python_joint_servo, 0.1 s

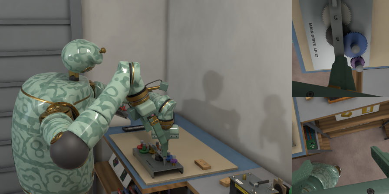R joints 112 75 -62 131 146 -122 81, 400 -293 315, 39 14 -91, 34 -94 0, 110. L joints 88 22 -79 104 123 -123 -144, 455 54 100, 0 0 -100, 100 4 0, 0. Torso joints 268. Base. Camera 363 -1293 680, 1 97 -24, 100 -1 0
right.servo_j([1.961, 1.306, -1.075, 2.282, 2.549, -2.132, 1.417])
right.gripper.move(0.110)
left.servo_j([1.538, 0.379, -1.376, 1.824, 2.147, -2.151, -2.513])
left.gripper.move(0.000)
torso.move(0.268)
base.move(0.000, 0.000, 0.000)

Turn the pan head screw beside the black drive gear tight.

right.servo_j([1.959, 1.306, -1.075, 2.281, 2.547, -2.131, 1.416])
left.servo_j([1.587, 0.383, -1.395, 1.782, 2.163, -2.113, -2.361])
left.gripper.move(0.020)
